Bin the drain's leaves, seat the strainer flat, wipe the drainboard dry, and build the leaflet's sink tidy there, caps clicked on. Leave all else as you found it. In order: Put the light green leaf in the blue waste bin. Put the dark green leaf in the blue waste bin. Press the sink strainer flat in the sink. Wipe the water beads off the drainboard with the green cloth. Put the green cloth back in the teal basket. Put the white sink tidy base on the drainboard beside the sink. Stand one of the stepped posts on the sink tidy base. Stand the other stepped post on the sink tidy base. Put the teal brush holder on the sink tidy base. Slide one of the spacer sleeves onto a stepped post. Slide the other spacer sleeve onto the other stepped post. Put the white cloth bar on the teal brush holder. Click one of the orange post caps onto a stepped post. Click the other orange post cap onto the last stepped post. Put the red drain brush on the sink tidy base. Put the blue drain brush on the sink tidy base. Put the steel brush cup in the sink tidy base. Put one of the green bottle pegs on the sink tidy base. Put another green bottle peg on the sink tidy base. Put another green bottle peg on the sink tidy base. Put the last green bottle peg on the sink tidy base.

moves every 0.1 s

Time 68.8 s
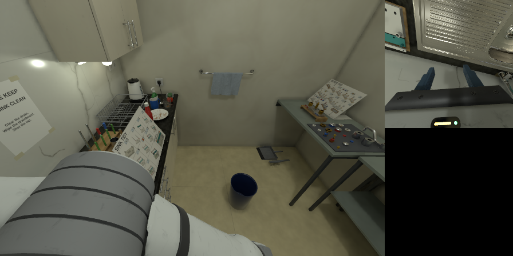C537 R368611266468595506528515405065e478537264

B501504390
B498509391
B496512402
B500506419
B503503419
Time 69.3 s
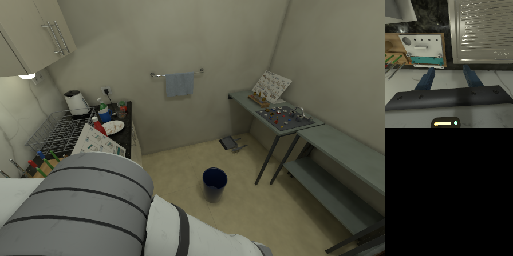C537 R368611266468595506528515405065e477537264

B501506415
R496503495 B501507419
B503504427
B502505430
B498508438
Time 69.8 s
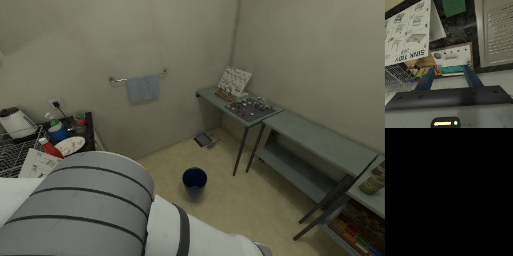C537 R367610266468594505528515405065e476537262

B498506450
R499501496 B500503463
R504496503 B500504470
R500500500 B500505479
B500505489
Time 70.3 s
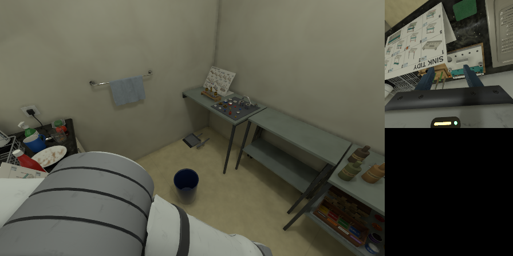C537 R368611266468595506528515405065e478537265

R501500498 B497505500
B492505512
B488504526
R499500497 B484504543
B480503561
